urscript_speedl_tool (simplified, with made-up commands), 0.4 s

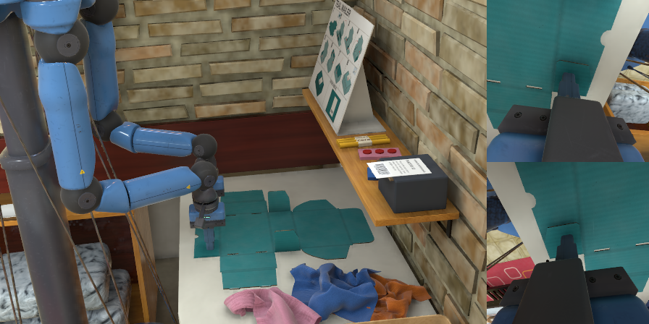R -148 925 1504, -1 100 9, 100 0 4, 0. L -154 925 1658, 1 100 -8, -100 0 -4, 0. Base. Camera 946, -2 41 91, 100 6 0

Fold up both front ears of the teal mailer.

right: speedl(in_tool([-0.042, 0.000, -0.109, 0.00, -0.06, 0.00]), a=5)
right: rq_move(255)
left: speedl(in_tool([-0.044, 0.000, -0.109, 0.00, -0.07, 0.00]), a=5)
left: rq_move(255)
set_base([0.000, 0.000, 0.000])
